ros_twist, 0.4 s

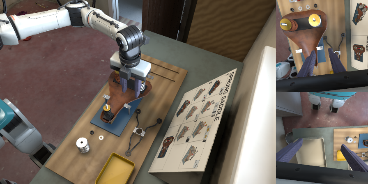R 342 -6 389, 0 0 -100, 0 100 0, 128. L 436 481 189, 1 1 -100, 98 19 1, 42. Base. Camera 746 100 870, -34 47 -81, 79 61 2

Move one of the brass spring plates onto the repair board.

right_twist: {linear: {x: 0.000, y: 0.000, z: 0.000}, angular: {x: 0.00, y: 0.00, z: 0.00}}
right_gripper: {position: 0.128}
left_twist: {linear: {x: -0.205, y: 0.130, z: 0.002}, angular: {x: 0.00, y: 0.00, z: 0.00}}
left_gripper: {position: 0.042}
cmd_vel: {linear: {x: 0.000, y: 0.000}, angular: {z: 0.000}}
